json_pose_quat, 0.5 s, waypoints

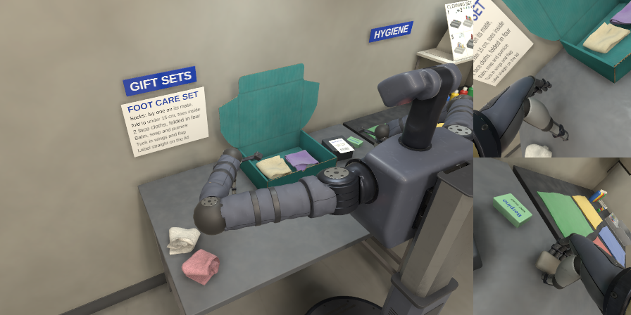R 519 -468 818, -1 0 -100, 49 -87 -1, 42, tips 15 18 124, 21 76 125, 4 73 125, -13 74 122, -28 73 109. L 512 342 964, 0 1 -100, -99 16 0, 96, tips 15 13 123, 21 -106 124, 4 -106 125, -13 -107 121, -27 -101 104. Base. Camera -423 731 1809, 74 -33 -58, -43 -90 -3
{"right": {"position": [0.519, -0.468, 0.818], "rotation": [0.002, -0.967, -0.253, 0.004], "gripper": 0.042, "thumb": [0.015, 0.018, 0.124], "index": [0.021, 0.076, 0.125], "middle": [0.004, 0.073, 0.125], "ring": [-0.013, 0.074, 0.122], "little": [-0.028, 0.073, 0.109]}, "left": {"position": [0.512, 0.342, 0.964], "rotation": [0.003, -0.647, 0.763, 0.002], "gripper": 0.096, "thumb": [0.015, 0.013, 0.123], "index": [0.021, -0.106, 0.124], "middle": [0.004, -0.106, 0.125], "ring": [-0.013, -0.107, 0.121], "little": [-0.027, -0.101, 0.104]}, "base": [0.000, 0.000, 0.000]}

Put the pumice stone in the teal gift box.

{"right": {"gripper": 0.022, "thumb": [0.017, 0.040, 0.119], "index": [0.021, 0.063, 0.123], "middle": [0.004, 0.069, 0.124], "ring": [-0.013, 0.071, 0.121], "little": [-0.028, 0.070, 0.109]}, "left": {"thumb": [0.015, 0.012, 0.123], "middle": [0.004, -0.107, 0.125], "ring": [-0.013, -0.106, 0.121], "little": [-0.028, -0.105, 0.102]}}
